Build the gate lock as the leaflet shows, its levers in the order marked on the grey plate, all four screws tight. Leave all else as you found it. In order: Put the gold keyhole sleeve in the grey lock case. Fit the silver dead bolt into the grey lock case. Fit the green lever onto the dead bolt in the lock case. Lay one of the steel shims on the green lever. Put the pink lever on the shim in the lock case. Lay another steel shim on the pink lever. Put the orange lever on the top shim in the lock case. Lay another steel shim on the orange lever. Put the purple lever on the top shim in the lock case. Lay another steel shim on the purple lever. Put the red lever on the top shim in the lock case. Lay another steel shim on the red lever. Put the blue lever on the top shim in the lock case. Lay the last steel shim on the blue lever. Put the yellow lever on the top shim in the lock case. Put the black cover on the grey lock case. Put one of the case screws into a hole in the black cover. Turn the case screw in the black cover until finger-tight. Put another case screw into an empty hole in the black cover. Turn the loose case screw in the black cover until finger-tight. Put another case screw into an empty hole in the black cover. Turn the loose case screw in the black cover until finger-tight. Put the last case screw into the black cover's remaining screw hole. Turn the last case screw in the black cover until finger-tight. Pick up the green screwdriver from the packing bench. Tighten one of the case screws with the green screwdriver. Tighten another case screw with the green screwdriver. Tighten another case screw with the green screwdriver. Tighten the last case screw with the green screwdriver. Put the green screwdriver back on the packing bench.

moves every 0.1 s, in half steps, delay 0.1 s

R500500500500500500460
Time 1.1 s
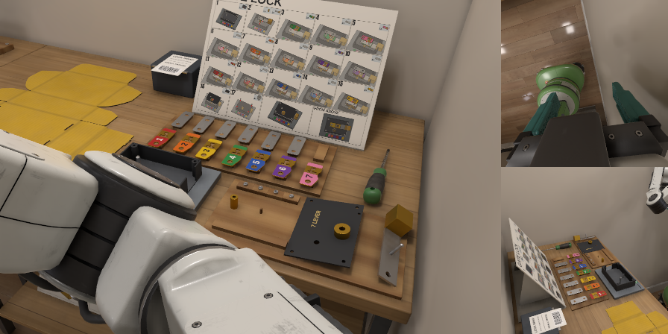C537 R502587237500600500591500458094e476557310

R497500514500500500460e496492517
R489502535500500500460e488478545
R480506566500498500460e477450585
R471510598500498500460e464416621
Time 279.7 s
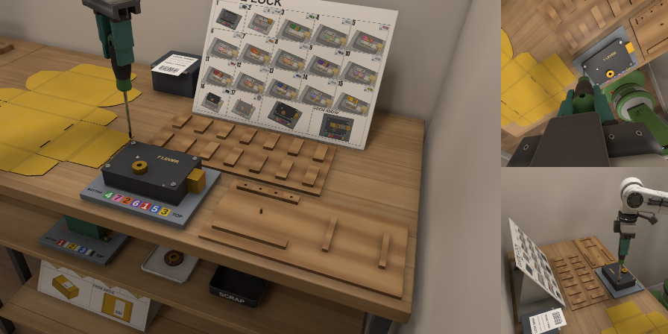C537 R446573425500600501578500437031e379524377

R502498499500388500500e501498502
R500500500500388500500e503504501
R500500500500388500500e501498502
R500500500500388500500e502506499
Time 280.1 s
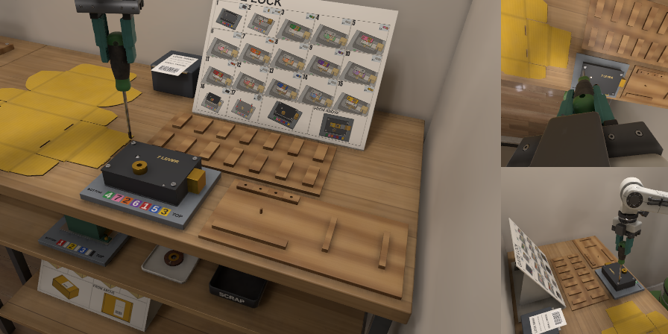C537 R447573425500600500597500524031e379524378

R500498500500388500500e500502500
R500500500500388500500e499502498
R500498500500390500500e499502498
R502498499502394499500e497496499
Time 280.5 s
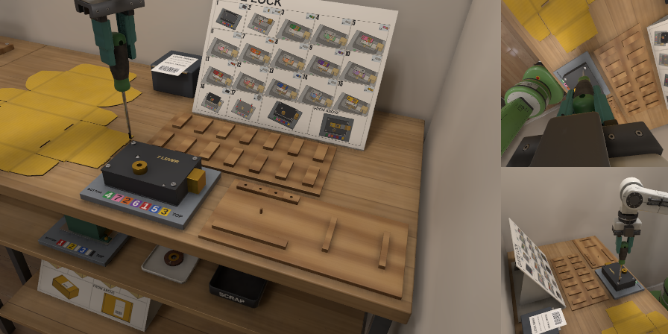C537 R446573425500600500549500587031e380524377

R502498499502402499500e499502498
R500498500500418500500
R500500500500434500500
R500500500500454500500
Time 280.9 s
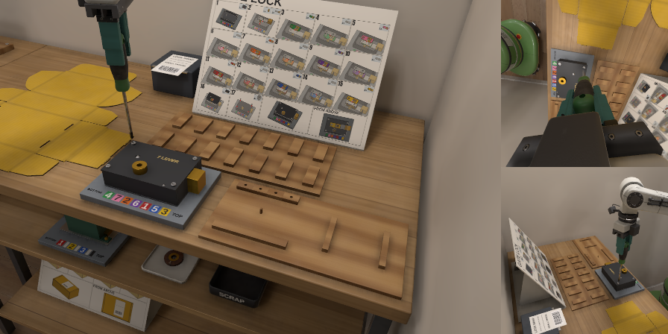C537 R447573425500600500496500600031e380525377

R499500498500470500500e501504497
R500498500500486500500
hold
R502500499500500500500
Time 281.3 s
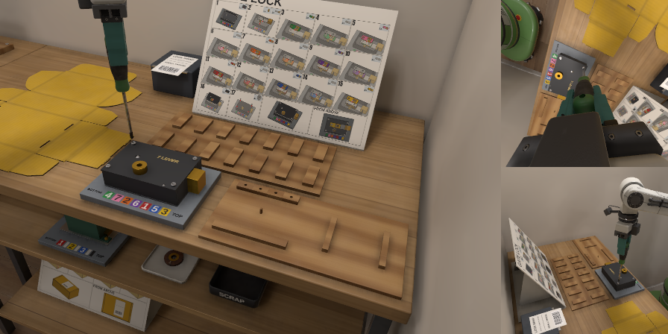C537 R447573425500600500477500597031e381527377

hold
hold
R500504500
R502510499
R502510499
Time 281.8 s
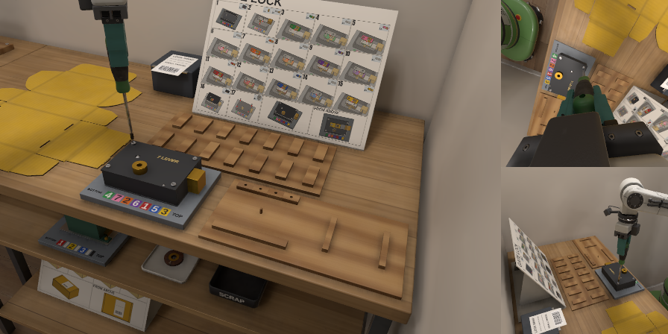C537 R447574425500600500477500597031e381528376

R500506500
R500508500
R500510500500508500500
R500506500500548500500
